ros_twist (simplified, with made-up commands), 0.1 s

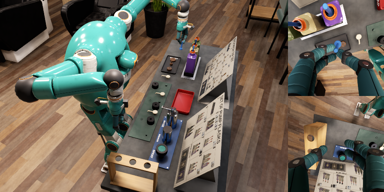R 269 -434 1092, 0 0 -100, -26 97 0, 36, tips 0 -27 145, 12 26 147, -12 26 147. L 376 379 1041, 5 2 -100, -38 -93 -4, 0, tips 0 9 145, 12 -10 148, -12 -6 146. Base. Camera 572 -1027 1866, -22 69 -69, 95 31 0

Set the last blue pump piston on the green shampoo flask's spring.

right_twist: {linear: {x: 0.000, y: 0.000, z: 0.000}, angular: {x: 0.00, y: 0.00, z: 0.00}}
right_gripper: {position: 0.036}
right_thumb: {thumb_x: 0.000, thumb_y: 0.000, thumb_z: 0.000}
right_index: {index_x: 0.000, index_y: 0.000, index_z: 0.000}
right_middle: {middle_x: 0.000, middle_y: 0.000, middle_z: 0.000}
left_twist: {linear: {x: 0.064, y: 0.210, z: 0.063}, angular: {x: 0.00, y: 0.00, z: 0.00}}
left_gripper: {position: 0.000}
left_thumb: {thumb_x: 0.000, thumb_y: 0.000, thumb_z: 0.000}
left_index: {index_x: 0.000, index_y: 0.010, index_z: -0.006}
left_middle: {middle_x: 0.000, middle_y: 0.000, middle_z: 0.000}
cmd_vel: {linear: {x: 0.000, y: 0.000}, angular: {z: 0.00}}
